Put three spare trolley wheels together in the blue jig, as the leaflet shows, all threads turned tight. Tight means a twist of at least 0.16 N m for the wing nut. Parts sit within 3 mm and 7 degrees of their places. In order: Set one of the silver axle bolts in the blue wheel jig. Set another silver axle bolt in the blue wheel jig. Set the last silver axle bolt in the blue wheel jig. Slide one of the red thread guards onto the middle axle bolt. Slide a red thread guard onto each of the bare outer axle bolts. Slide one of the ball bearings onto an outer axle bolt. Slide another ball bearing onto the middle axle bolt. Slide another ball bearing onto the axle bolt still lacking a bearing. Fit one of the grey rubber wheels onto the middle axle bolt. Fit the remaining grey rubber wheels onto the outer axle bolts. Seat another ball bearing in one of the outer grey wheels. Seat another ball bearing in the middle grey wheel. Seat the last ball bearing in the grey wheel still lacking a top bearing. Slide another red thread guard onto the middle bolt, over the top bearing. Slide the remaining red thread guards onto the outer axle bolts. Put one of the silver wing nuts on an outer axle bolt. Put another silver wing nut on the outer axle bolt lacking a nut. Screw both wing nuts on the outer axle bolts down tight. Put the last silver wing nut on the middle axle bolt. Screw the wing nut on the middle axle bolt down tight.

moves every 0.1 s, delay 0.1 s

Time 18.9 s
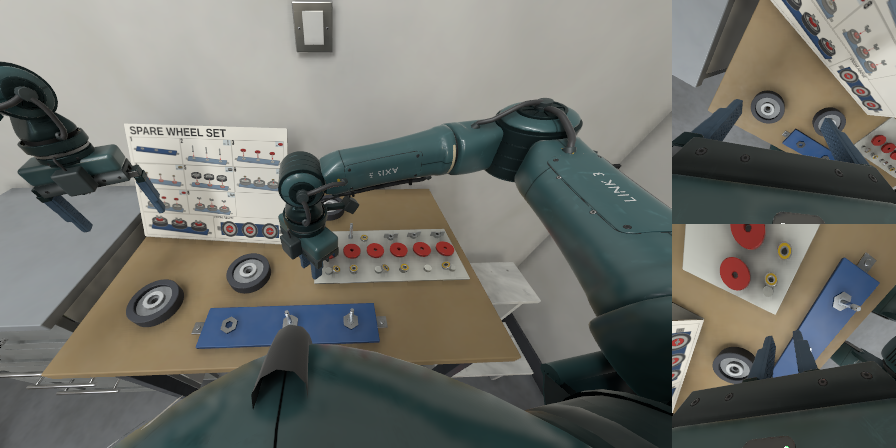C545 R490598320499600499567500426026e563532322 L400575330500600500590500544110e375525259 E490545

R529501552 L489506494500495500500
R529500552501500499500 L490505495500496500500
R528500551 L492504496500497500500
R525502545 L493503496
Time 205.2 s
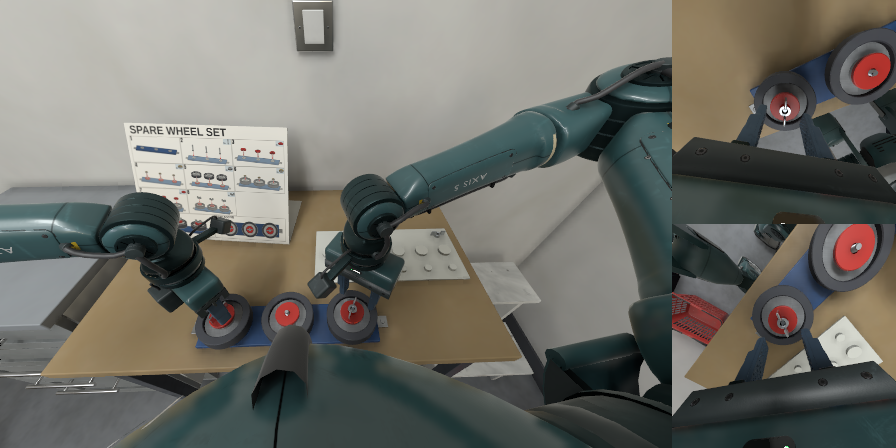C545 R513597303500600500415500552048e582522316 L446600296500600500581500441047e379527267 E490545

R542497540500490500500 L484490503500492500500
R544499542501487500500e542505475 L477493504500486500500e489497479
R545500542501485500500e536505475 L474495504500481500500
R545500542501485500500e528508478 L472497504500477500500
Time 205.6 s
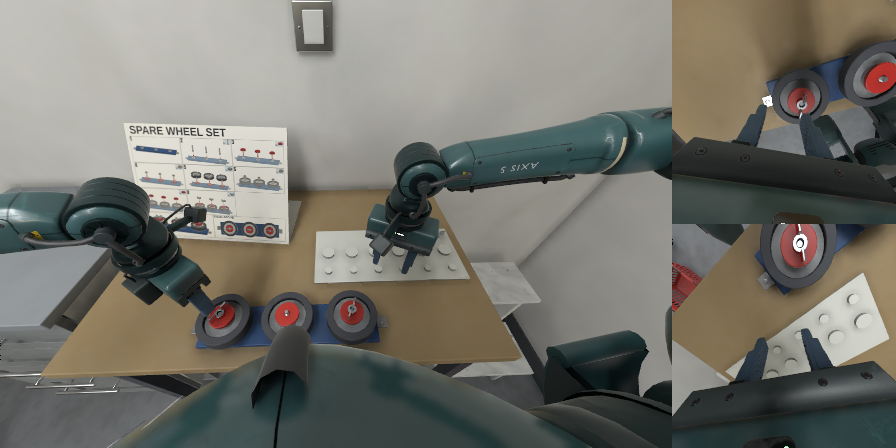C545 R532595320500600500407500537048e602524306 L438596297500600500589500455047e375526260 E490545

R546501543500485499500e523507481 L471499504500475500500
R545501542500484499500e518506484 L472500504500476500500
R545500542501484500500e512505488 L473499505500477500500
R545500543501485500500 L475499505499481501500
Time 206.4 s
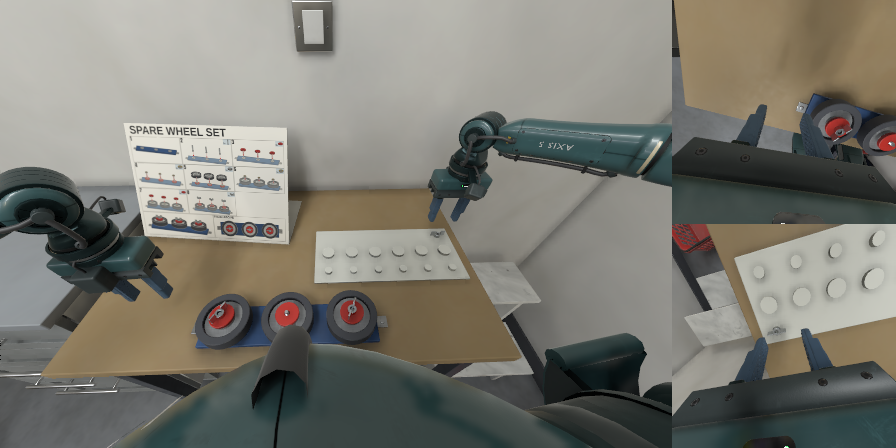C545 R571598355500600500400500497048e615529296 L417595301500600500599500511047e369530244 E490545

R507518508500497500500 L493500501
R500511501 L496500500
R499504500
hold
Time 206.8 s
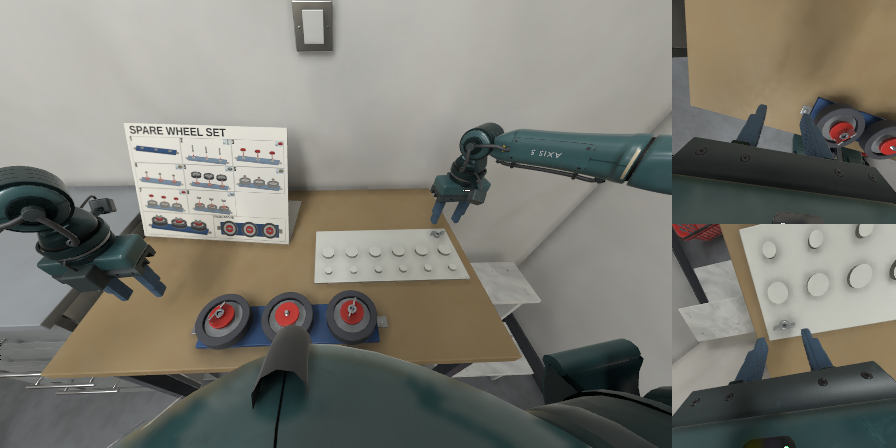C545 R574604359500600499400500493048e613532297 L414595301501600500599500513047e368530242 E490545

hold
hold
R500506500500502500500
R500513500500503500500
R500519500500504500500
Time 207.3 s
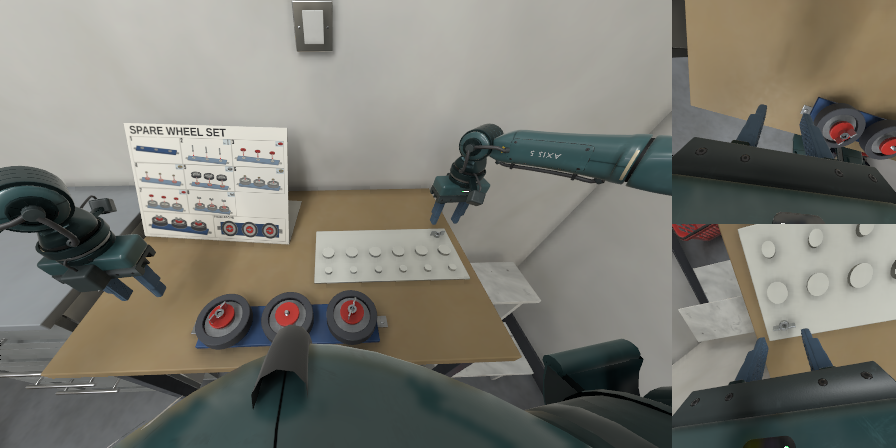C545 R574605359500600500400500494048e613533297 L414595301500600500599500512047e368530242 E490545

R500522500500504500500
R500520500
R500514500501501500500e498501502
R500507500
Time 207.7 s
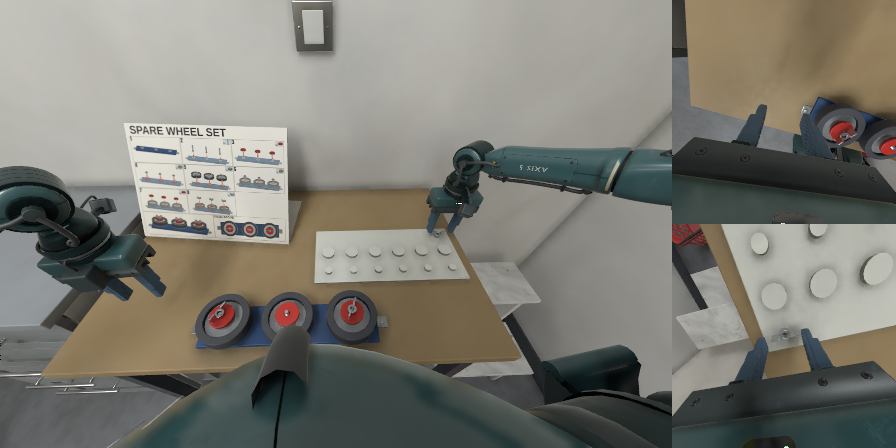C545 R574614359500600499400500499048e612536299 L414595301500600500599500512047e368530242 E490545

hold
hold
R500500500500500500460
R500500500500500500460
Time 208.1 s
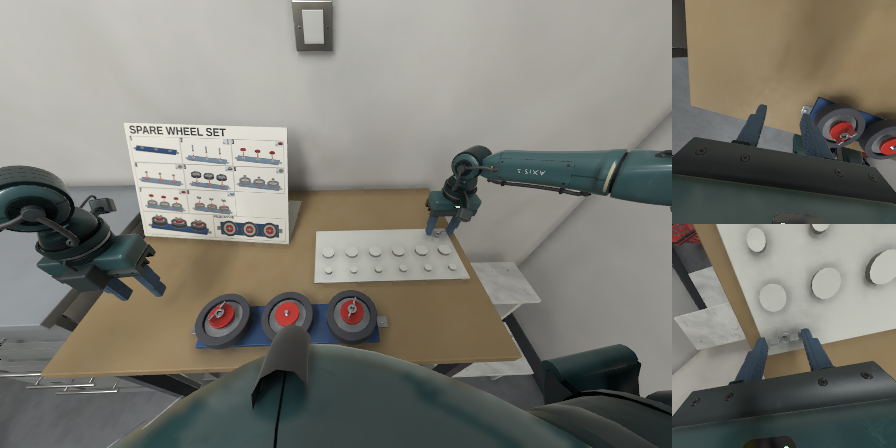C545 R574615359500600500400500499047e612535299 L414595301500600500599500512047e368530242 E490545

R500500500500500500460
R500500500500500500490
R500498500500500500490
R500490500500500500490
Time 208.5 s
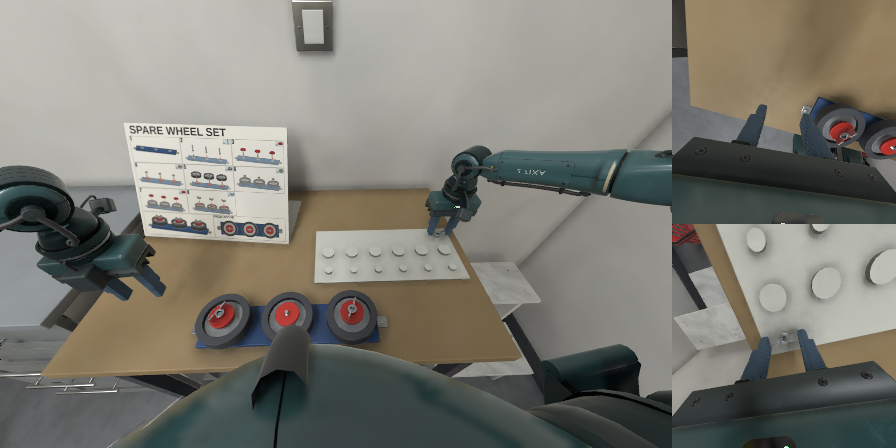C545 R574615359500600500400500499038e612535299 L414595301500600500599500512047e368530242 E490545

R499480500500498500500
R498465499500488500500
R494455497500475500500
R479459487500463500500
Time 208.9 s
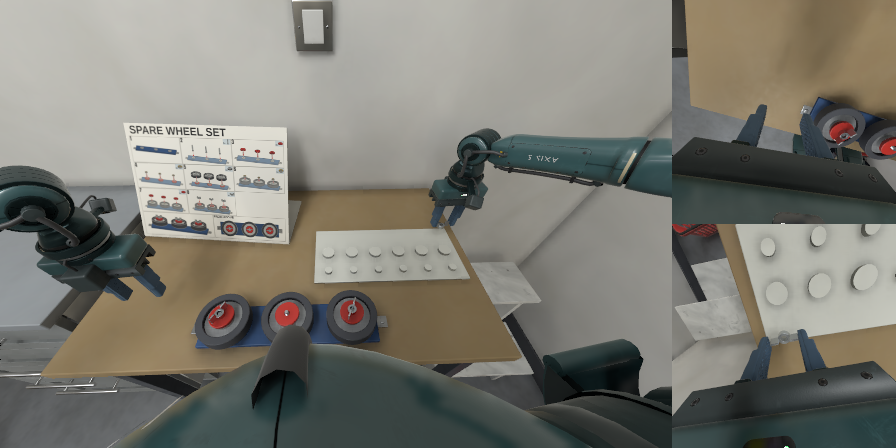C545 R573604359500600501401500486038e613532297 L414595301500600500599500512047e368530242 E490545

R464471478499454499500
R458484474500449499500e493490506
R458495474500449500500e491492508
R459500475499449501500
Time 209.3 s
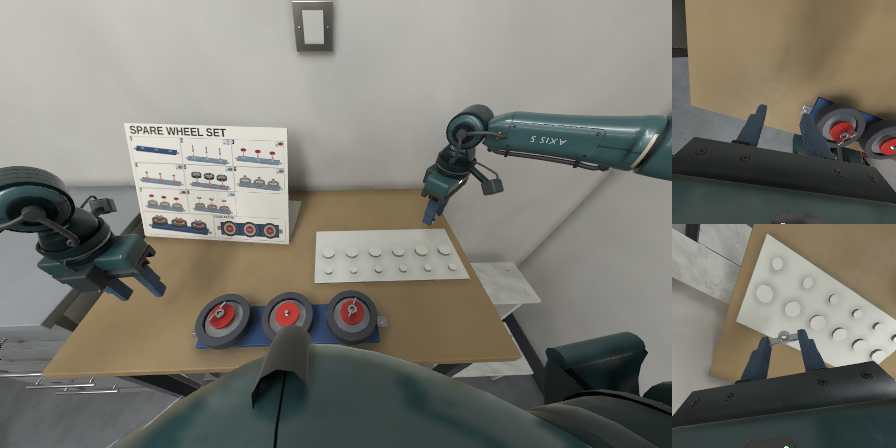C545 R558593349501600501434501425038e613528298 L414595301500600500599500512047e368530242 E490545

R461501476499449500500
R463500477500449500500
R464500477500448501500
R465500478500448501500e481497514
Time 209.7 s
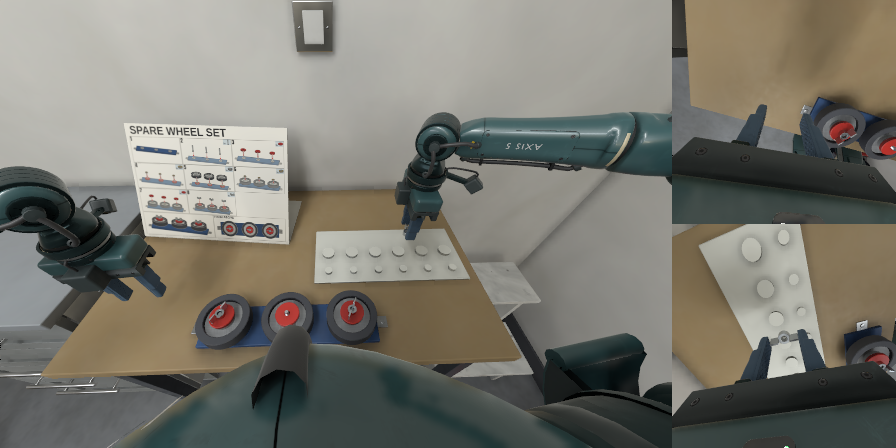C545 R541593339500600501506500400038e607527303 L414595301500600500599500512047e368530242 E490545

R465500479500449500500e479495515
R465500479500449500500e478496515
R465501478500449500500e476497515
R465500478500449500500
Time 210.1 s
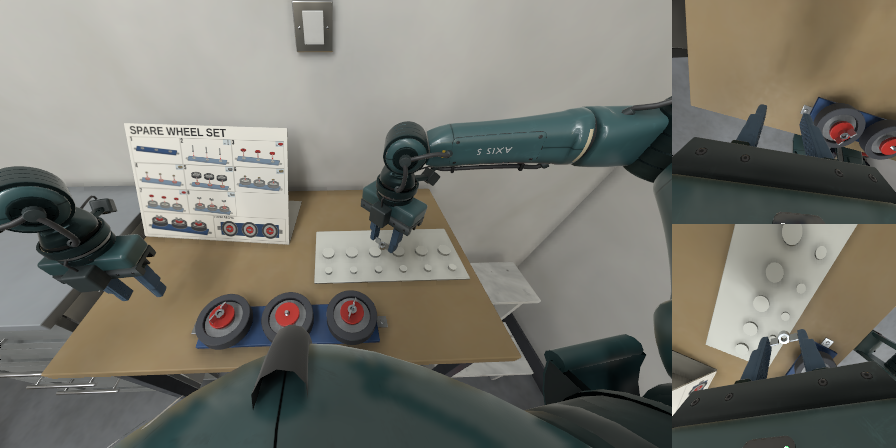C545 R525593330500600500575500434038e598525309 L414595301500600500599500512047e368530242 E490545

R465500479500449500500
R464500478499449501500
R463500477499449501500
R461500476500449500500e461500513
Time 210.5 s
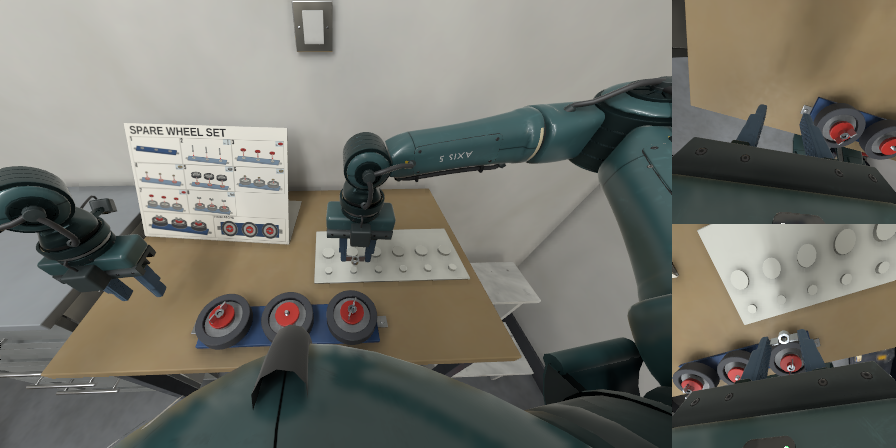C545 R509593320500600500600500506038e585526316 L414595301500600500599500512047e368530242 E490545

R459500475500449500500e457498511
R456500473500448501500e454501509
R454500472500450501500e449503506
R454503473500456501500e449505503
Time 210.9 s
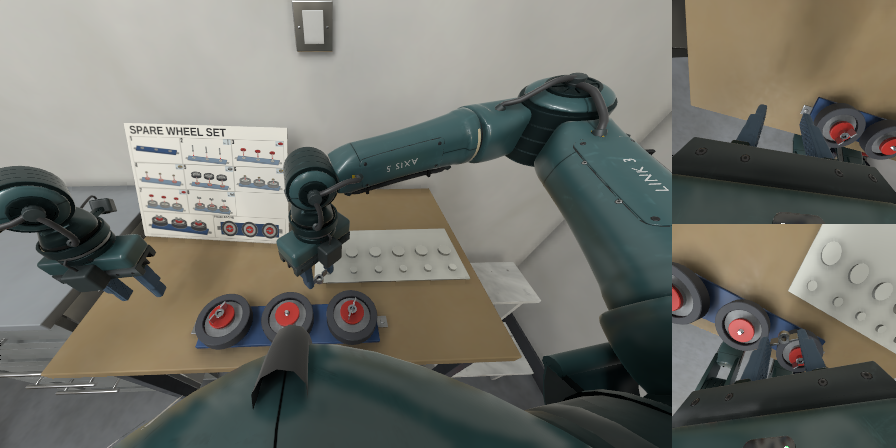C545 R491593308500600500566500575038e566526321 L414595301500600500599500512047e368530242 E490545

R459507475500464501500e452506499
R472510483500478501500e467506498
R486512491500490500500e483507499
R495509497500496500500e493507500
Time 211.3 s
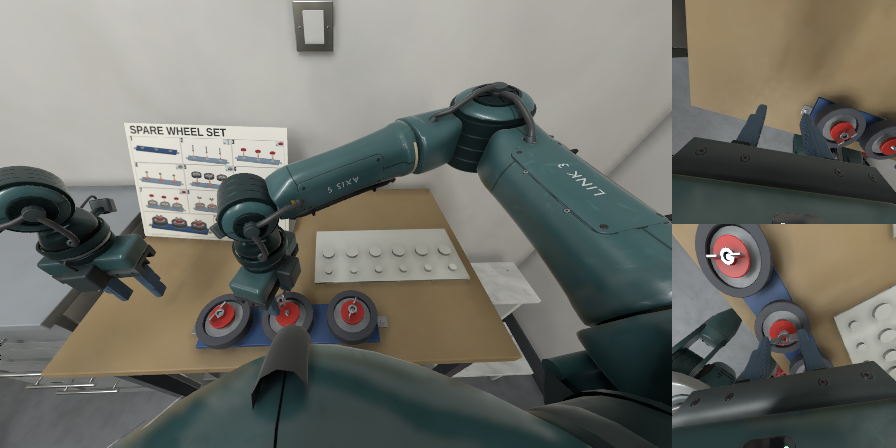C545 R475597300500600500527500596038e547528321 L414595301500600500599500512047e368530242 E490545

hold
hold
hold
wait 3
R503501499
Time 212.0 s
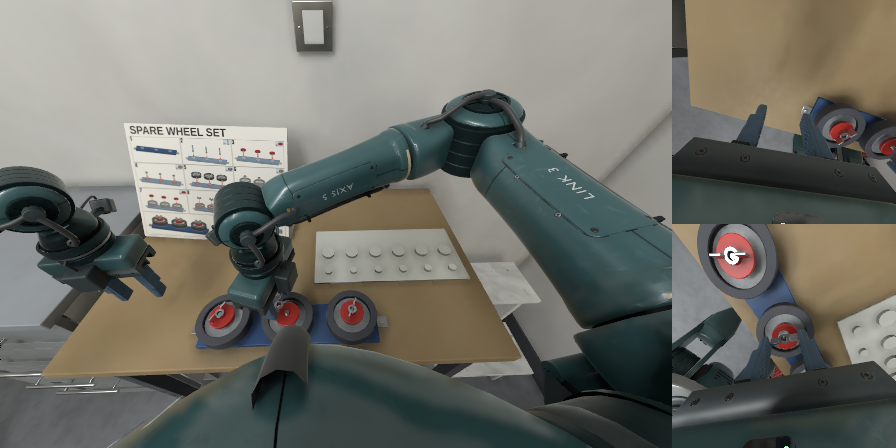C545 R475598299500600500525500597038e545530321 L414595301500600500599500512047e368530242 E490545

R506502499
R507504498
R506505498
R503505499
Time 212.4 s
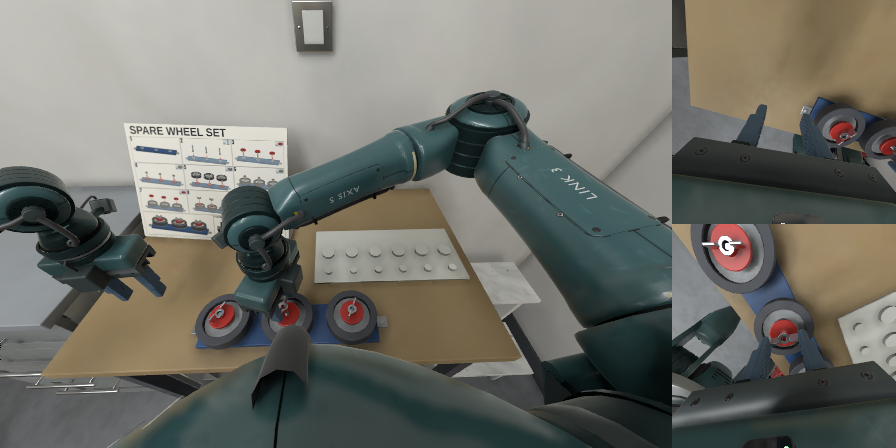C545 R477599298500600500525500597038e546530322 L414595301500600500599500512047e368530242 E490545

R501505500500502500500
R500504500500509500500
R500502500500518500500
R500501500500535500500
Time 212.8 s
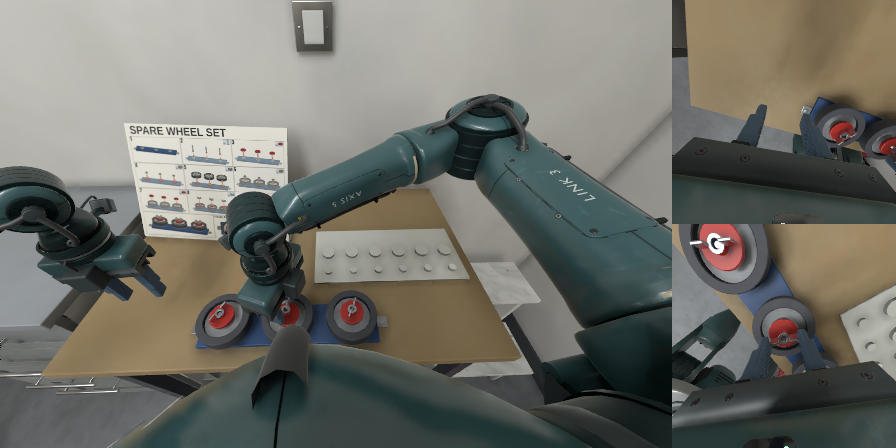C545 R477601298501600500534500594038e547531322 L414595301500600500599500512047e368530242 E490545

R500501500500550500500
R500501500499557500500
R500501500499559500500e501497500
R500501500500559500500
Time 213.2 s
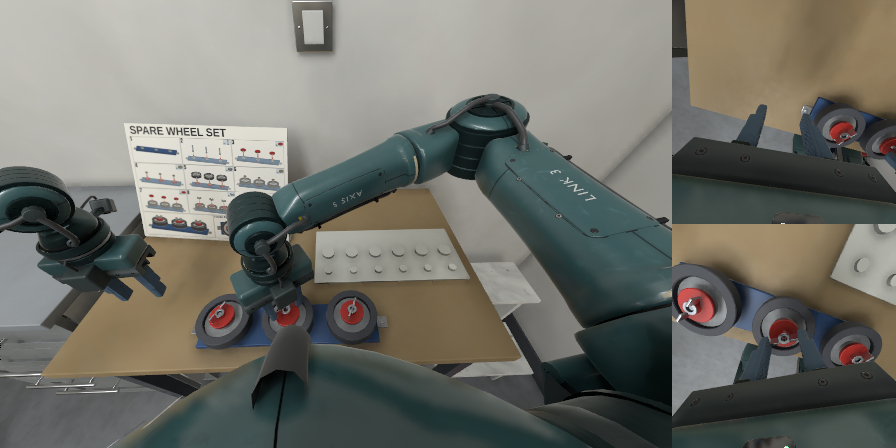C545 R478601298500600500589500546038e547531322 L414595301500600500599500512047e368530242 E490545

R499501500500558500500
R499501500500558500500
R499501500500558500500
R499501500500558501500e502496500
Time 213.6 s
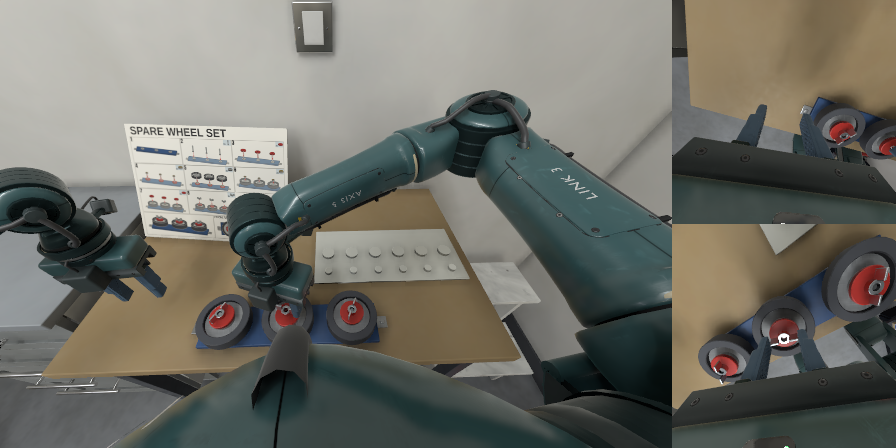C545 R478601298501600500592499461038e547530322 L414595301500600500599500512047e368530242 E490545

R499501500500558501500
R499501501500558500500
R499501501500559500500
R500501501500559500500e499495499
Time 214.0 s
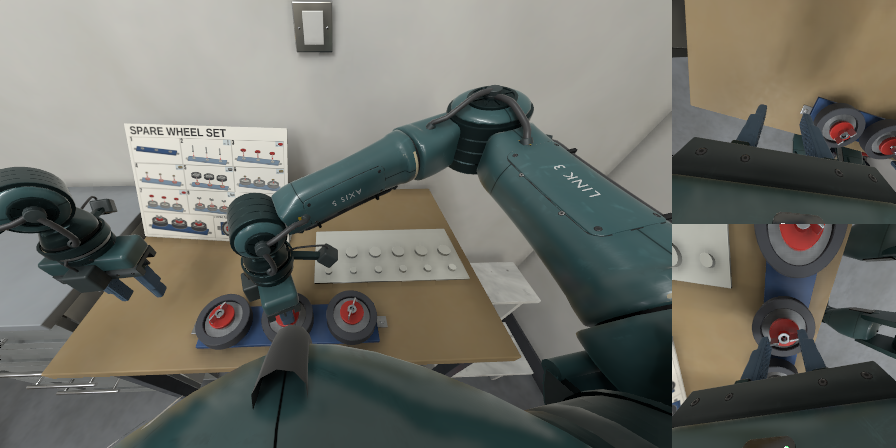C545 R477601298500600500528500404038e546529321 L414595301500600500599500512047e368530242 E490545

R500501500500558500500
R500501500500558500500
R500501500500558500500
R500501500500558499500
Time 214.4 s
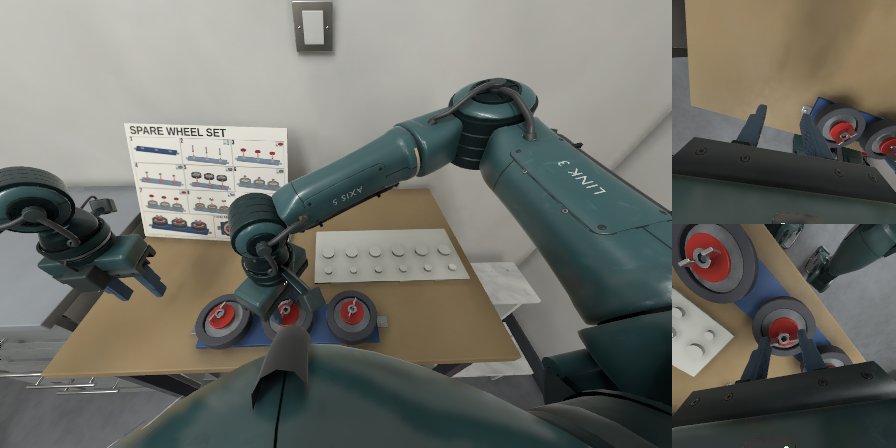C545 R478601298500600500444500417038e546527321 L414595301500600500599500512047e368530242 E490545

R500501500500554499500
R500501500500534500500
hold
hold
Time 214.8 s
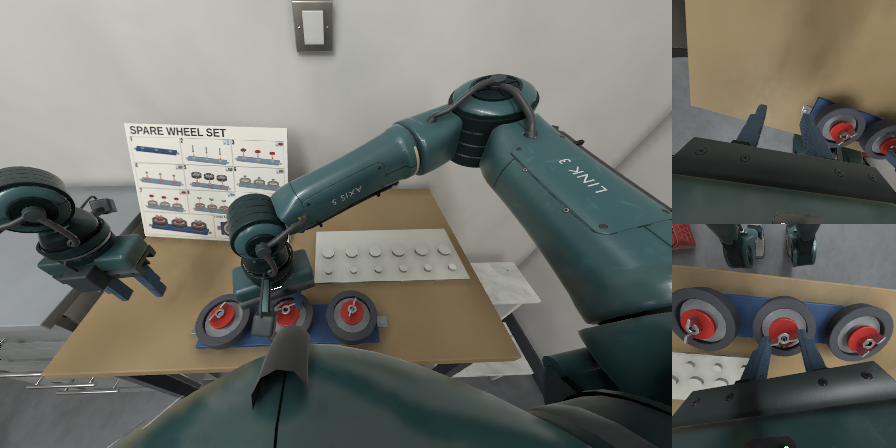C545 R478601298500600501406500467038e546526321 L414595301500600500599500512047e368530242 E490545

hold
R500501500500500500510
R500501500500500500508
hold
hold
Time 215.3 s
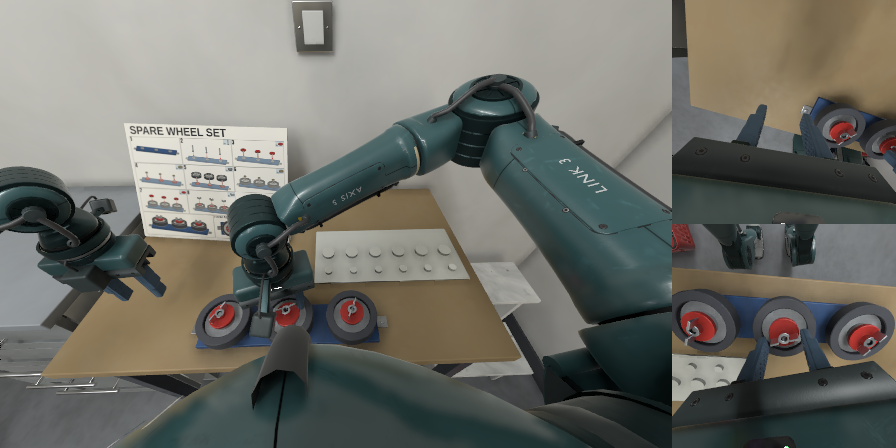C545 R478602298500600501406500467047e546526321 L414595301500600500599500512047e368530242 E490545

R500500500500486500500e498498499
R500500500500462500500
R499499501500446500500
R500500501500442500500
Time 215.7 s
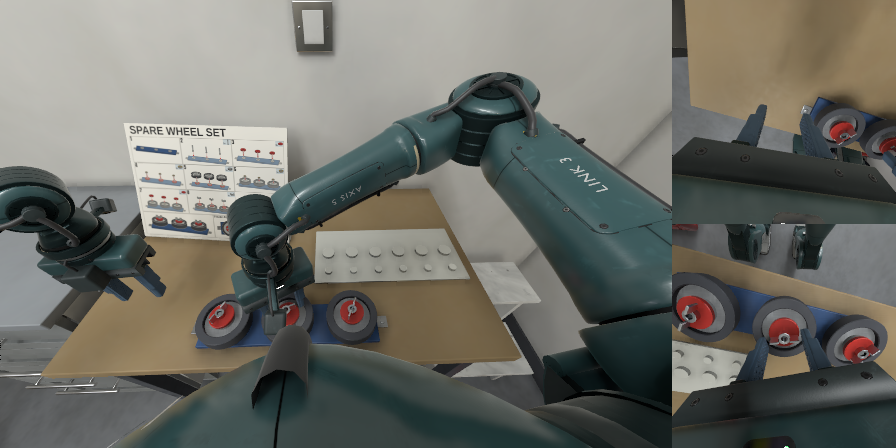C545 R478602298500600501418500443046e546526321 L414595301500600500599500512047e368530242 E490545

R500500500500441500500
R500500499500441501500
R500500500500441501500
R500500500500441500500e500499500
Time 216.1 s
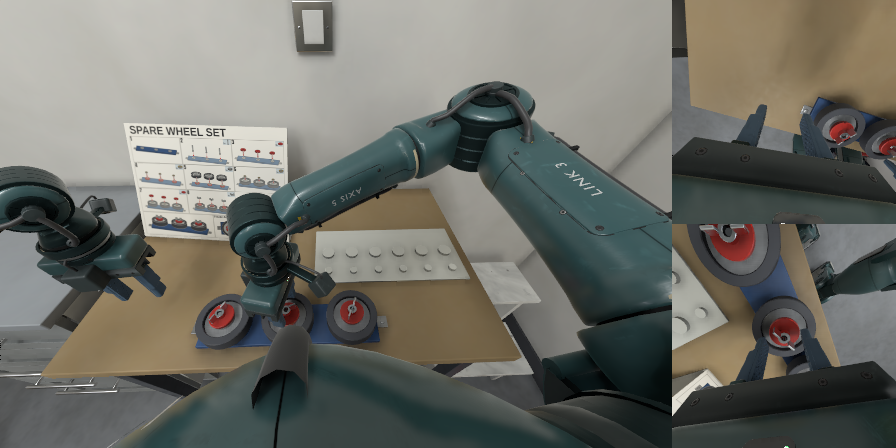C545 R477601298500600500492500400046e546528321 L414595301500600500599500512047e368530242 E490545

R500499500500441500500
R500499500501440500500
R500500500501441501500
R500500500500441500500
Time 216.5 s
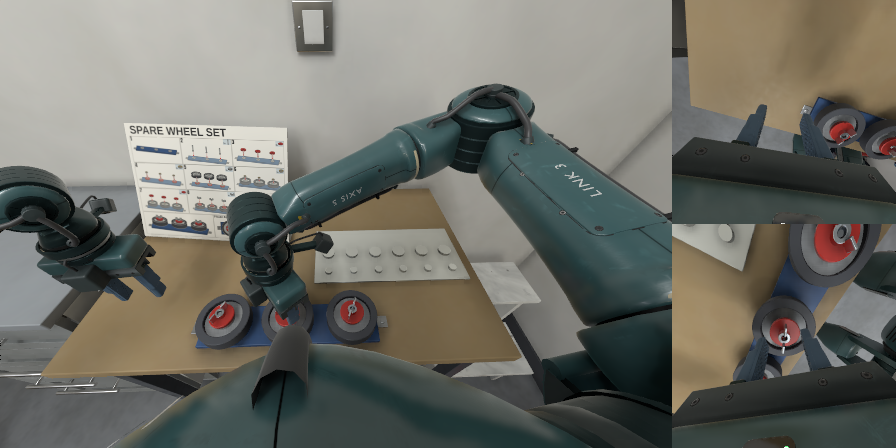C545 R478601298500600500573500432046e547528321 L414595301500600500599500512047e368530242 E490545

R500500500500441500500
R500500500500441500500
R500500500500454500500
R500500501500478500500
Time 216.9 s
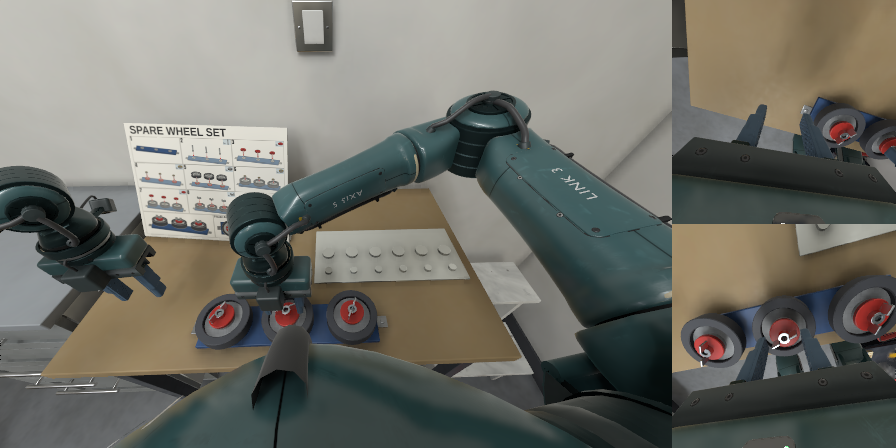C545 R478601298500600500599500514046e547530322 L414595301500600500599500512047e368530242 E490545

hold
R500500500
hold
R500500500500500500460
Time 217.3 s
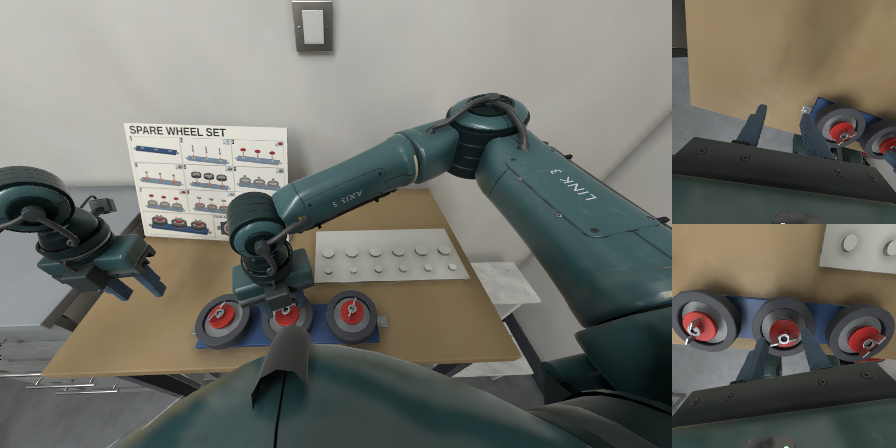C545 R477601298500600500594500533046e547531322 L414595301500600500599500512047e368530242 E490545

R500500500500500500460
R500500500500500500460
R500500500500500500490
R500500500500500500490
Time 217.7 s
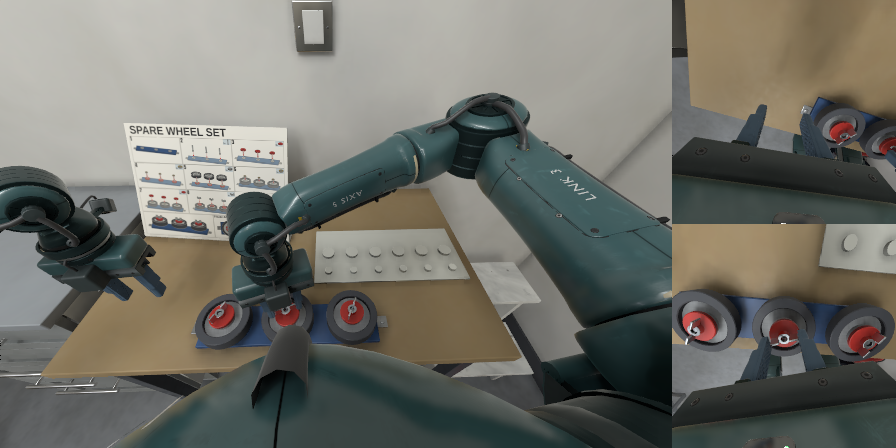C545 R477601298500600500594500533038e547531322 L414595301500600500599500512047e368530242 E490545

R500500500500500500490
R500500500500514500500
R500500500500537500500e501495500
R500500500500553500500
R500500500500559500500
